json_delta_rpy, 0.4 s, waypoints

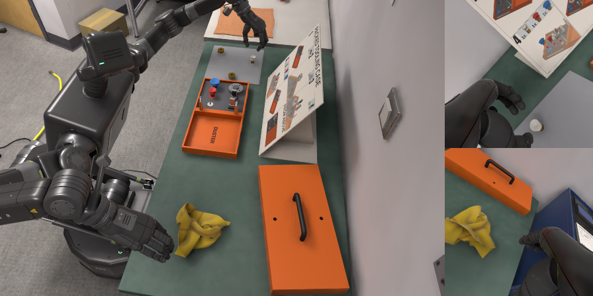R 388 -403 150, 0 0 -100, 100 0 0, 96, tips 15 -12 123, 21 106 124, 4 106 125, -13 107 122, -28 104 102. L 546 520 87, 0 0 -100, -97 26 0, 36, tips 15 -21 125, 24 -72 126, 6 -72 125, -10 -40 66, -21 -39 59. Base. Camera 614 -693 862, -10 64 -77, 99 16 0

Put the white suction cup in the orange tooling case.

{"right": {"position": {"x": 0.2, "y": 0.1, "z": 0.0}, "rotation": {"roll": 0.0, "pitch": -0.1, "yaw": 0.0}}, "left": {"position": {"x": 2.3, "y": -1.2, "z": -55.6}, "thumb": {"thumb_x": 0.1, "thumb_y": 0.4, "thumb_z": 0.0}, "index": {"index_x": 0.0, "index_y": 0.1, "index_z": 0.0}, "middle": {"middle_x": 0.0, "middle_y": -0.4, "middle_z": 0.0}, "little": {"little_x": 0.3, "little_y": 0.0, "little_z": -0.2}}, "base": {"forward": 0.0, "left": 0.1, "turn_left": 0.0}}
